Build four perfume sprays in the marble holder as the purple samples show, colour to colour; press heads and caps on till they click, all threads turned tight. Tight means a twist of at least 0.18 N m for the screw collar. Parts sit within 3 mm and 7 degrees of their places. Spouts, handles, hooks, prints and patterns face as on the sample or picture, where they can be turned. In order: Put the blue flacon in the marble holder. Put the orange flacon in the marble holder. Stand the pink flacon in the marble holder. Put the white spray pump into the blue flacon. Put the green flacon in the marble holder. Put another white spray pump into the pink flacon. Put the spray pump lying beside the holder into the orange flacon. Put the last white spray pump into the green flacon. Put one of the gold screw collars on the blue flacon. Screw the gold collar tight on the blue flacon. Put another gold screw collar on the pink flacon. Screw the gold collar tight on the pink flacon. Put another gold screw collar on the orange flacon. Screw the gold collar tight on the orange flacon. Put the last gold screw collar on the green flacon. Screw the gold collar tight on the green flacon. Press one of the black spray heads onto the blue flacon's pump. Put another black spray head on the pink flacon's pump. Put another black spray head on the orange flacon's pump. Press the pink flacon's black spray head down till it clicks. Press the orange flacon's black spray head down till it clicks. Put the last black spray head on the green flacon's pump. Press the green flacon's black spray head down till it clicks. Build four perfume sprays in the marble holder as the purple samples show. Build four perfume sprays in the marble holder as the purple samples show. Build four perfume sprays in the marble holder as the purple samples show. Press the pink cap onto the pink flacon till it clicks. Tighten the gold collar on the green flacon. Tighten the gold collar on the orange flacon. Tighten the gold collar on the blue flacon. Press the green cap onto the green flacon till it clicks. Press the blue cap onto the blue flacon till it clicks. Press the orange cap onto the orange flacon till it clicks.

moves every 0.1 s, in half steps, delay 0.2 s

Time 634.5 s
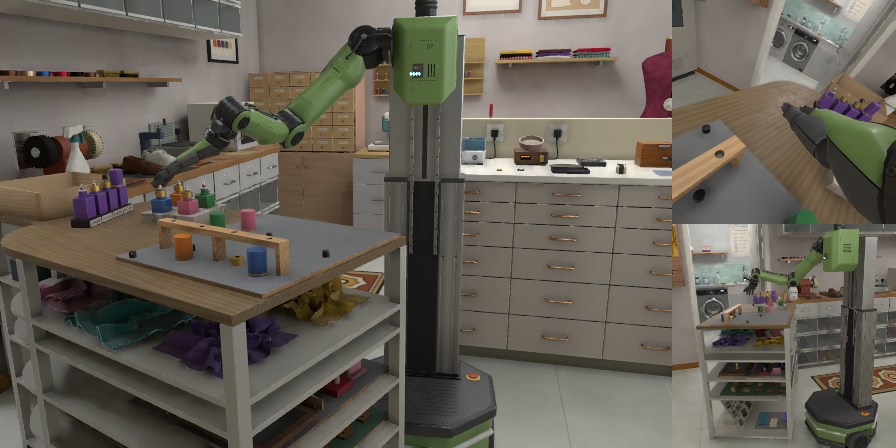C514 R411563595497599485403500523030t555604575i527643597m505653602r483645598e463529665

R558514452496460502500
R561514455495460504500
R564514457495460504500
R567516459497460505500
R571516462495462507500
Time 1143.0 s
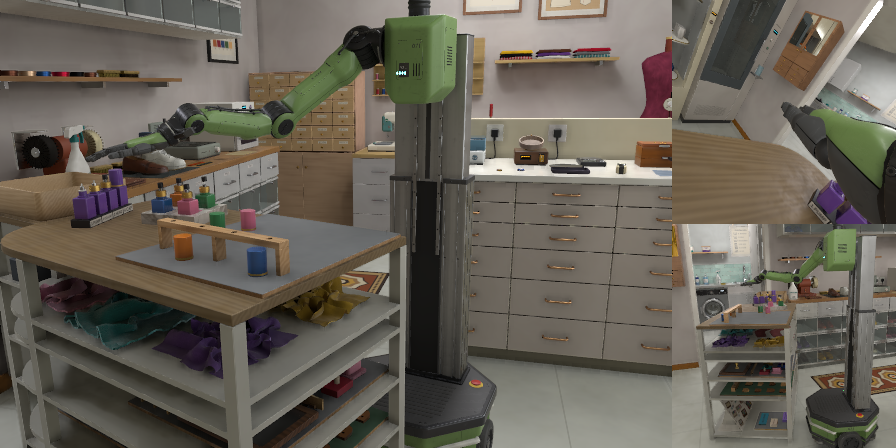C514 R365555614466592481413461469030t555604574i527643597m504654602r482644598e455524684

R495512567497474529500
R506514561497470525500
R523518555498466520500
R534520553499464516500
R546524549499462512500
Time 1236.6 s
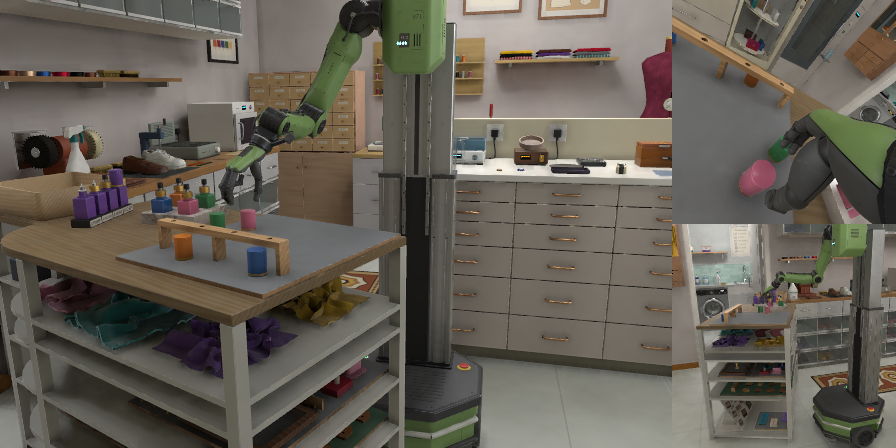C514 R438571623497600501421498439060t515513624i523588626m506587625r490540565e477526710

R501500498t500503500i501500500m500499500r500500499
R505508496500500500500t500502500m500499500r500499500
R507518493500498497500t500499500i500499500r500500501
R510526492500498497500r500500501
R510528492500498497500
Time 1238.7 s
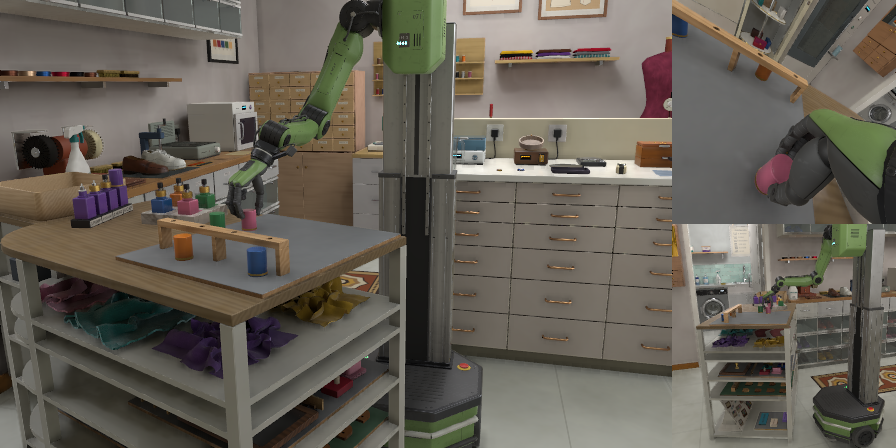C514 R440580621500600500422500437035t515520625i524569626m506570625r490540566e480527707

Rt502528491i498484496m499486495r500500497
Rt502527492
Rr500500497
Rr500501497
R500498500
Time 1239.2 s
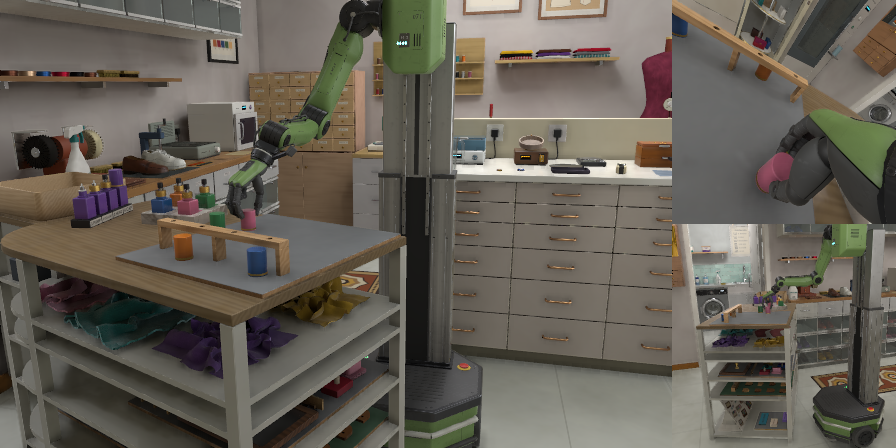C514 R440580621500600500422500437032t515523624i524570625m506570625r490540561e480527707

R493486500500504500500t503528491i498485496r500501497
R484470499500508500500
R472450498499516502500
R460438501499522502500r500501499
R446430504499530502500
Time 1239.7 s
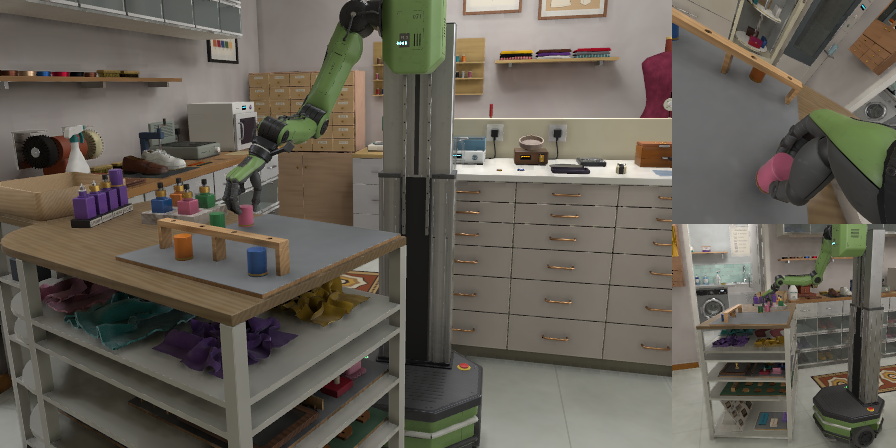C514 R438576621500600500420500440032t515523624i524569625m506570625r490542557e479526707

R435432509499534502500
R432442514500538500500
R430450520500540500500
R434458525498540499500
R436462529499538502500
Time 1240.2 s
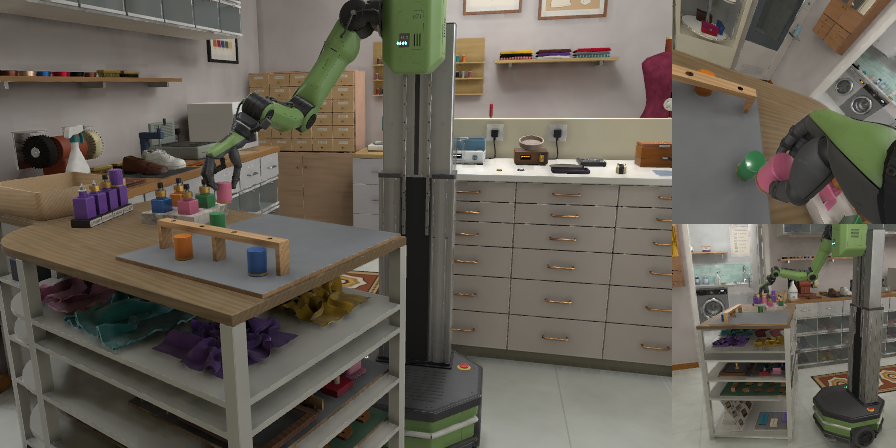C514 R423560622499600499406499465032t515523624i524570625m506570625r490543556e470520703

R440468534500538500500
R443472536500540500500
R450476541500540500500
R453478543500538500500
R456482545502538501500
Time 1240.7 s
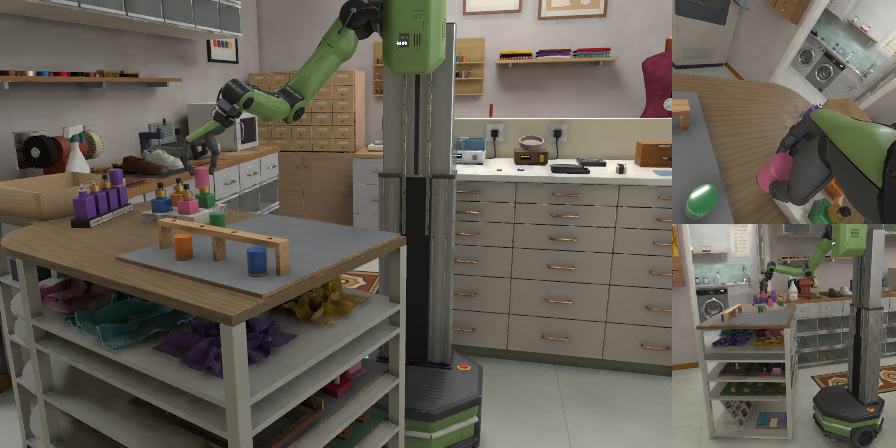C514 R408552630499600499400499499032t515523624i524570625m506570625r490543556e462514700

R461486546502538501500
R467492548503538500500
R472496544503536500500
R477500540503532500500
R481504538502528501500
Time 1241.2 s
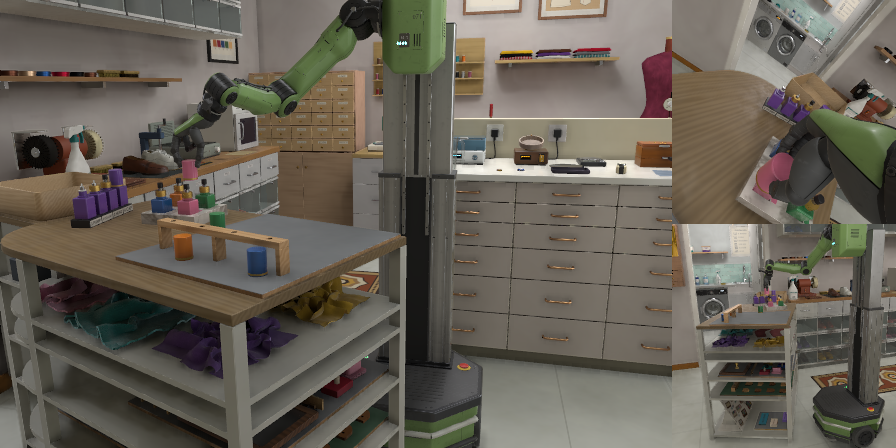C514 R397549641499600500405499533032t515523624i524570625m506570625r490543556e456508700

R486506534502524501500
R489508529502520501500
R491508523503516500500
R493506517503512500500
R498504510
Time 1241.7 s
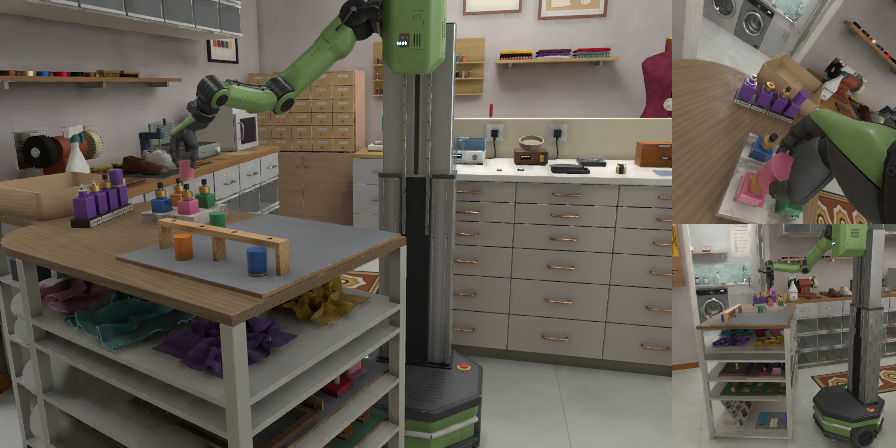C514 R393550650499600501415498553032t515523624i524570625m506570625r490543556e454506700

hold
hold
hold
R499504494497506500500
R499512492494510498500
R500518493496506499500
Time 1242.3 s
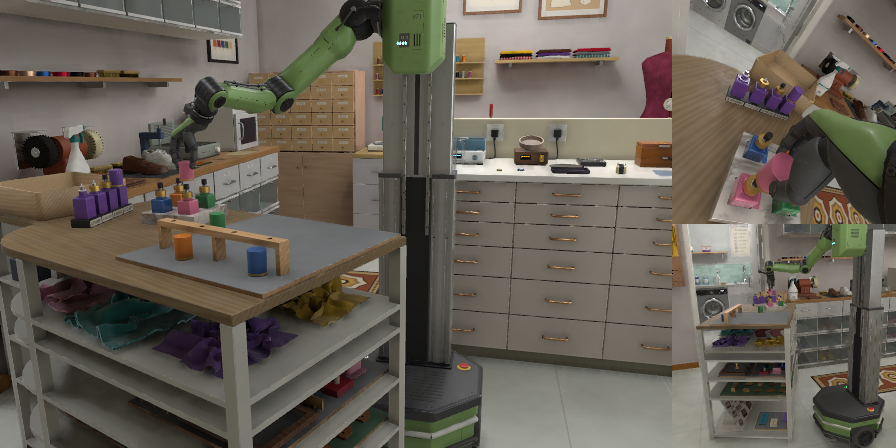C514 R393551652499600502417498556032t515523624i524570625m506570625r490543556e454506700

R500520497497498500500
R500522500500492500500
R502520501500492500500
R502518501500492500500
R500516500500494500500
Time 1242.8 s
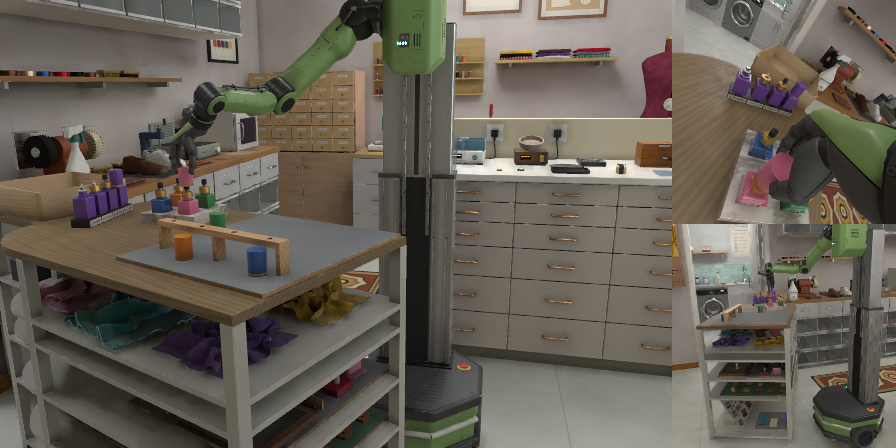C514 R392555650500600500418500557032t515523624i524570625m506570625r490543556e455506698

R500514500500494500500
R501512498
R500510500500496500500
R500508500500496500500
R500506500
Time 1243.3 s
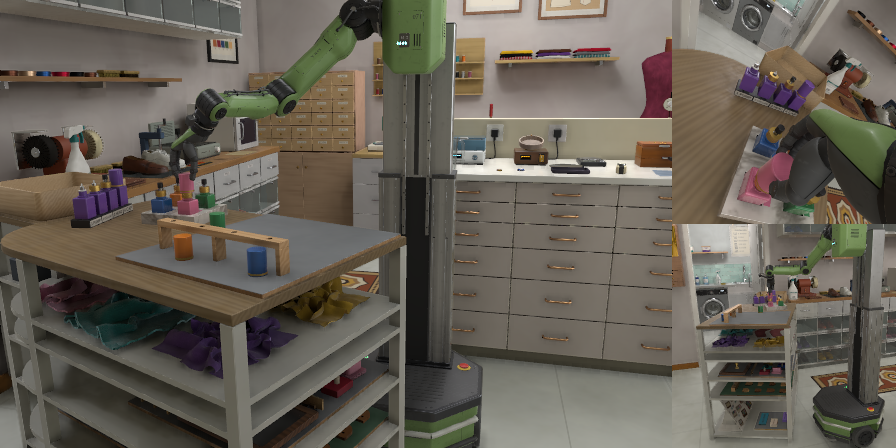C514 R392559650500600500415500553032t515523624i524570625m506570625r490543556e456508699

hold
hold
hold
R501504498500498500500
R501510498500494500500t502527492r500501500
R502514501500494500500
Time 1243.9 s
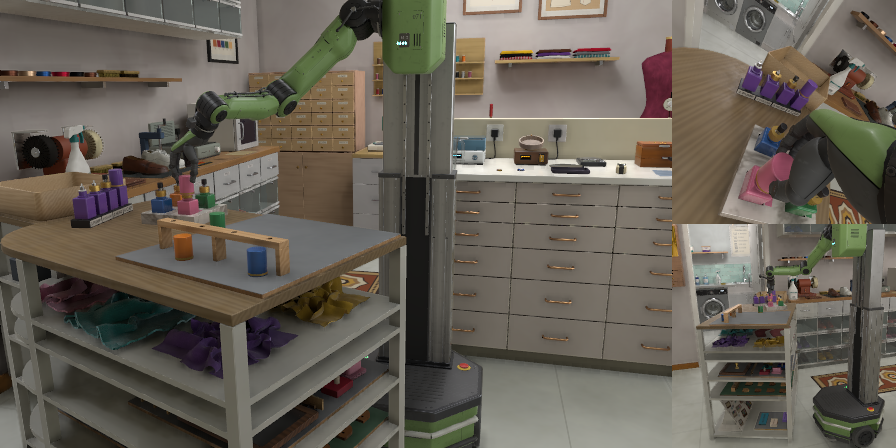C514 R392561650500600500414500551032t515523624i524570625m506570625r490543556e456508700

R500512500500494500500
R500510500
R500506500500496500500
hold
hold
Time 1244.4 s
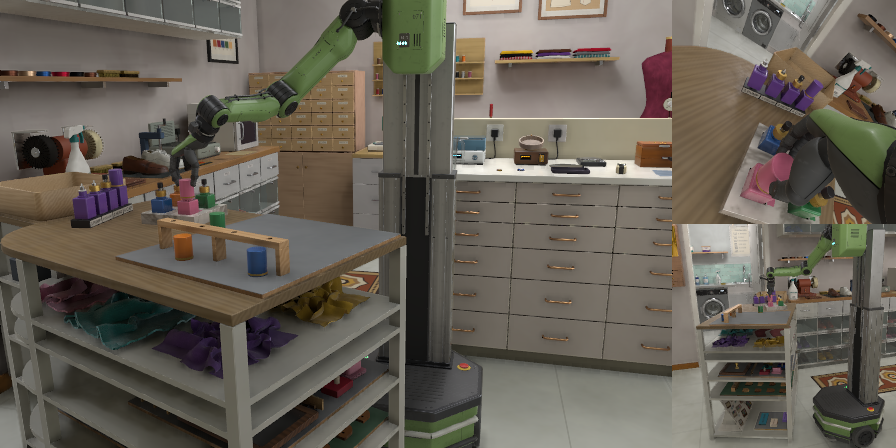C514 R392564650500600500412500547032t515523624i524569625m506570625r490543556e457509700

hold
R502502501
R502506501
R502508501
R502508501
R502508501
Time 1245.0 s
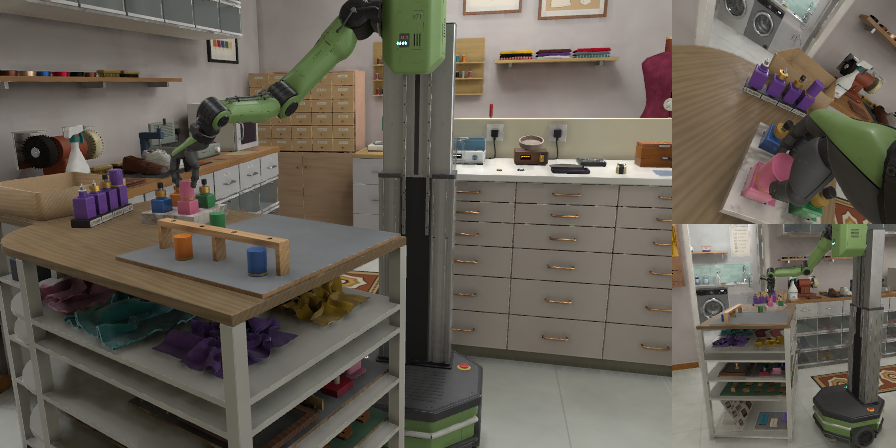C514 R392565650500600499411500546032t515523624i524569625m506570625r490543556e457509701

R502510504
R502512504
R502514504
R502516504
R501518506
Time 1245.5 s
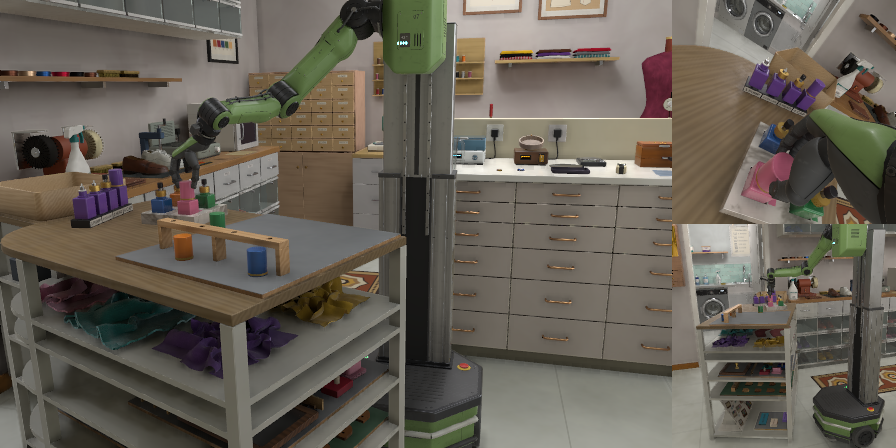C514 R392565651500600499411500546032t515523624i524569625m506570625r490543556e457509701

hold
R502518504501502498500
hold
hold
R502512504
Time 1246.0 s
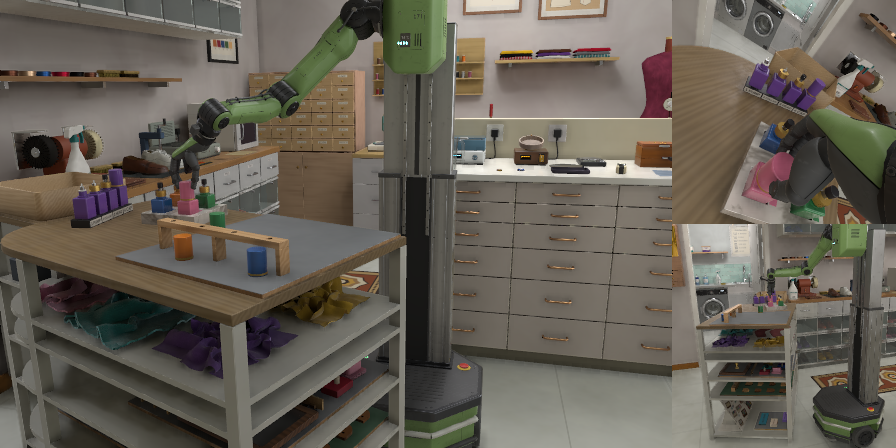C514 R392565650499600498412500547032t515523624i524569625m506569624r490543556e457509701

R501506498m501488496
R501502498
R501498498
hold
hold
hold
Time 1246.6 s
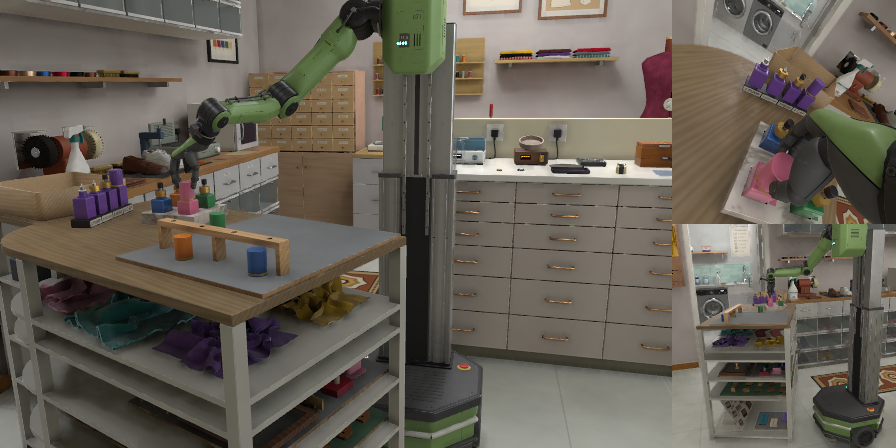C514 R392565650500600499412501547032t515523624i524569625m507570625r490543556e457509700

Rt501514497i499492498m500493498
Rt499500500i500499500m500499500
Rt500499500i500502500m500501500
Rt500498500i500503500m500503500
R501500498t500497500i500504500m500504500
Rt500493500i500507500m500508500r500499502
Ri499507500m500508500r500499505
Rm499504500r500499505
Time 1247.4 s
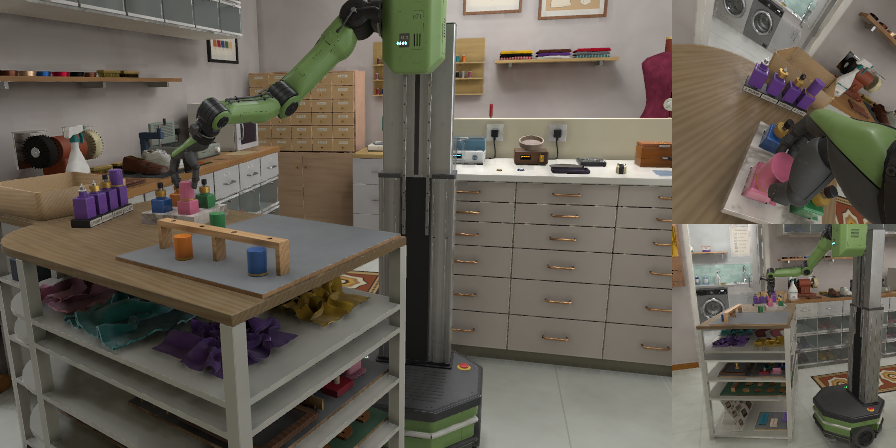C514 R392565650500600499412501547039t514520624i524573625m507573625r490543556e457509700

Rr500499505
Rr500499504
Rr500498504
hold
hold
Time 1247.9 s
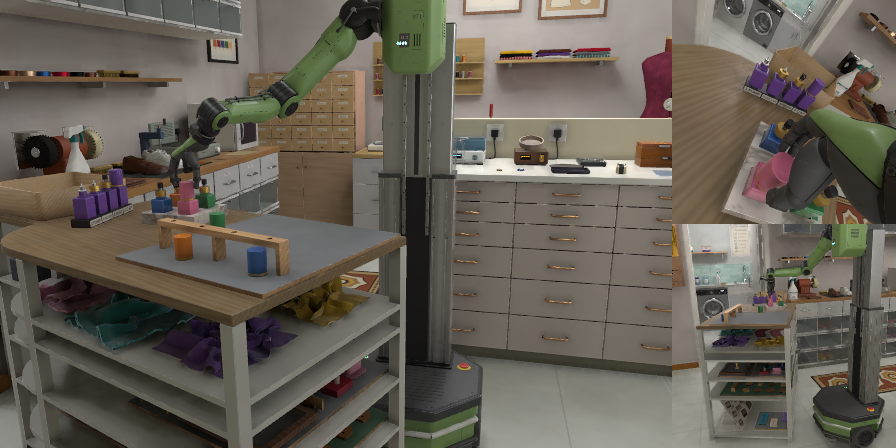C514 R392565650500600499412501547052t514514624i523580625m506580625r490541563e457509700

Rr500500501
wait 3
R503484502502504501500t501502500i500499500
R508466506502510501500t501509499i500496499m500496499r500500499
R515456513502518504500t500503500i500497500m500497500r500501500
R522458518502524504500t500506500i500497500m500496500r500500499
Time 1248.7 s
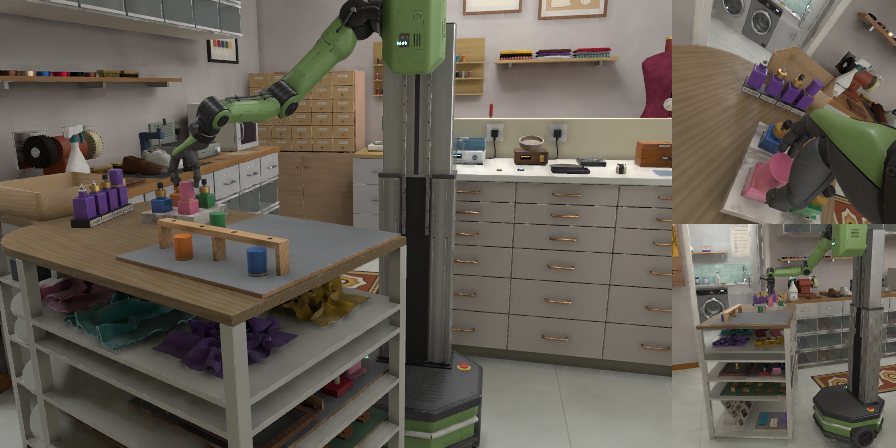C514 R393563651500600500413500549050t515515624i523579625m506580625r490540566e457509700

R527468524502530504500t501516497i500492499m500492498r500500498
R529480525500532503500t500504500i500498500m500498500r500499500
R531492526500530503500t500494501i500501501m500501501r500500501
R528494522502526504500
R524496522502522504500
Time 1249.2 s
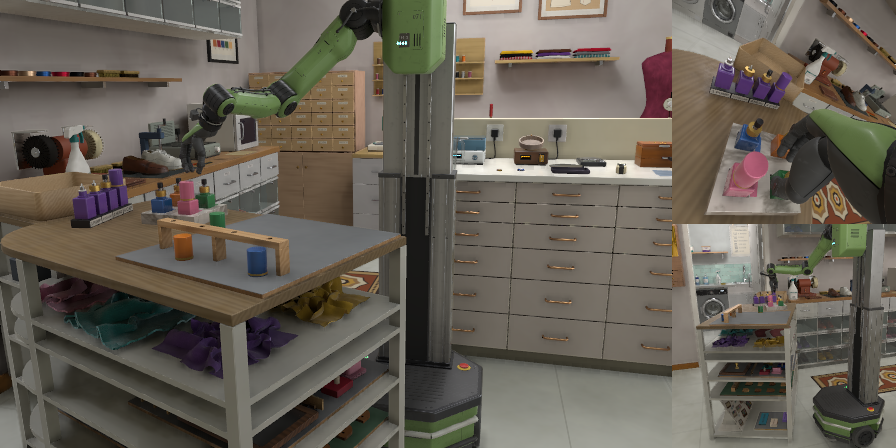C514 R398555656496600501426497568032t516526623i523573625m506573624r490540565e456509703

R519496518502518504500m500501500
R514498512500512503500
hold
hold
hold
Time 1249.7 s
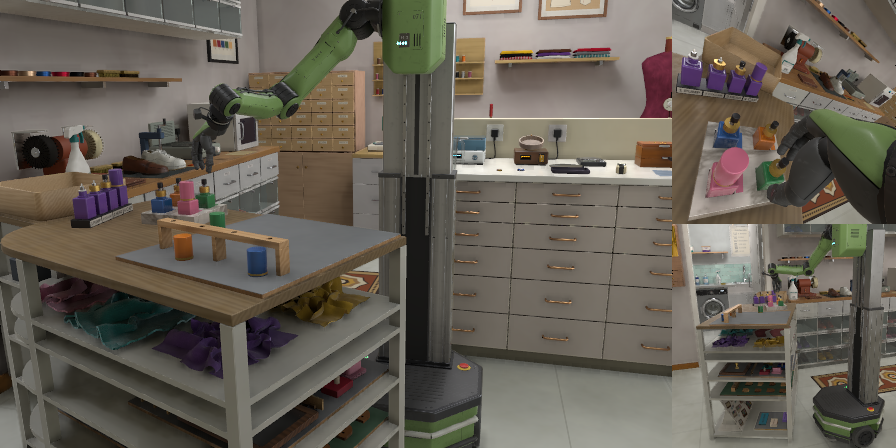C514 R403554660493600502438494578042t515518625i523575626m506575625r490540566e457510705

B500500495
B500500483
B500500470
R499500502 B500500467
B500500479
hold
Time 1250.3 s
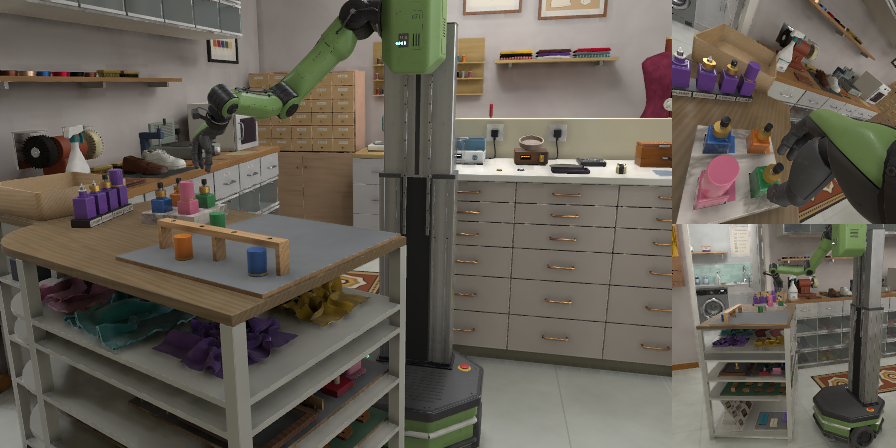C514 R401554666494600503441494581042t515518625i523575626m506575625r490540566e456510709

hold
hold
hold
hold
hold
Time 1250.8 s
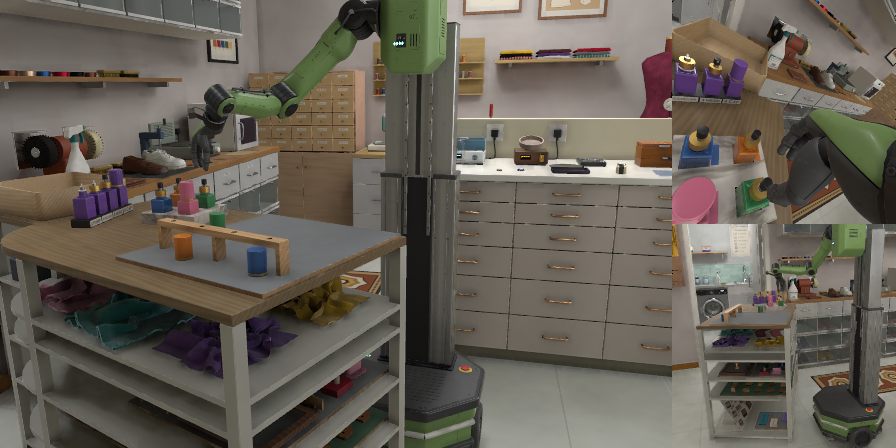C514 R399554672494600503444494583042t515518625i523575626m506575625r490540566e456510713

hold
hold
R500508497500506497500
R498516499501512496500
R498524499499514494500
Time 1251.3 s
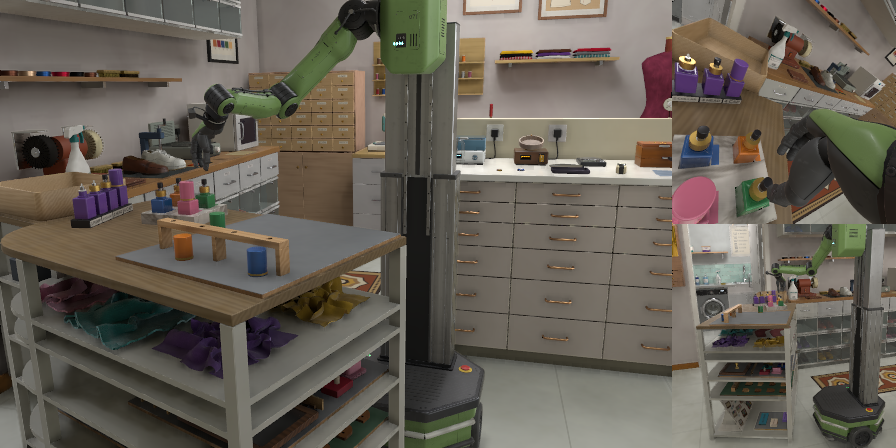C514 R399554672494600503444494583042t515518625i523575626m506575625r490540566e456510713

R498528499499514494500
R501530498498510496500
R503526500500506497500
R502516501498504499500
hold
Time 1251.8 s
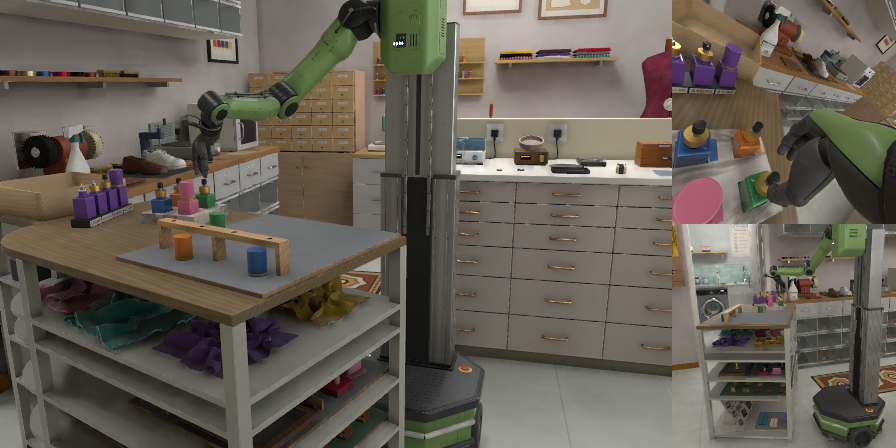C514 R399560672498600503453497588042t515518625i523575626m506575625r490540566e457510707

R500500500
hold
R501500498501500498500t500504500i500497500m500496500
R498502499503500492500t500508499i500495499m500497499
R496504499506500485500t500503500i500497500m500497500
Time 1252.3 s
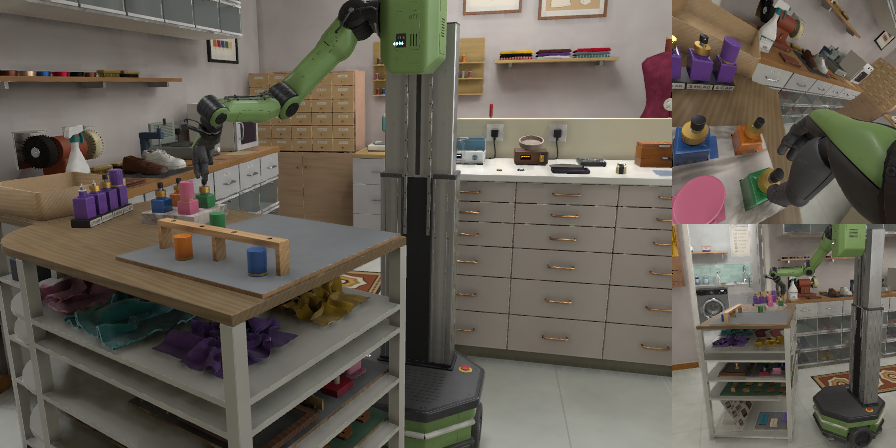C514 R399562672499600502455497589042t515518625i523575626m506575625r490540566e457510707

R497504498507500480500t500507498i500495499m500497499
R500504497505500482500t500498500i500501500m500499500
R501506498502500490500
R502508501i500502500m500501501
R502508501499500502500
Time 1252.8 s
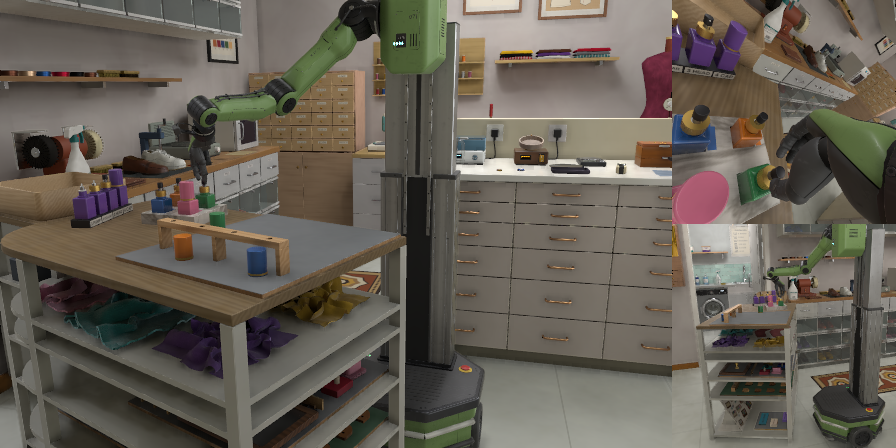C514 R399564672512599507455500589031t515525624i523570625m506571625r490540566e456507700

R503508500498500503500
R503510500498500503500
R503510500499500504500
R503510500498500506500
R503508500497500505500
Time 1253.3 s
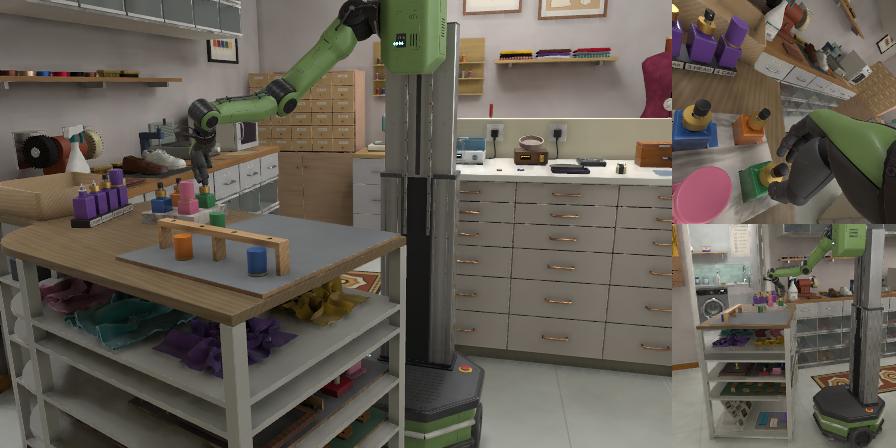C514 R399566672511599506455500589035t515522624i523571625m506572625r490540566e456508700

R503508500497500505500
R502508501497500505500
R502510501497500505500
R501510498497500505500
R503510500497500508500
